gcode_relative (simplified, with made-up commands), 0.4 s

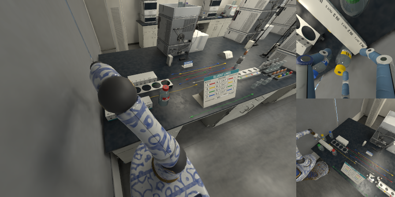R 566 196 277, 22 -3 -98, -24 97 -8, 81, tips 0 -49 147, 42 24 147, -42 24 146. Base. Camera 13 124 796, 62 -23 -75, -35 -94 0

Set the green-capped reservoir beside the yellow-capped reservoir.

G91 G1 X-88.3 Y-54.9 Z8.1 A0.8 B1.7 C1.9 S81.6
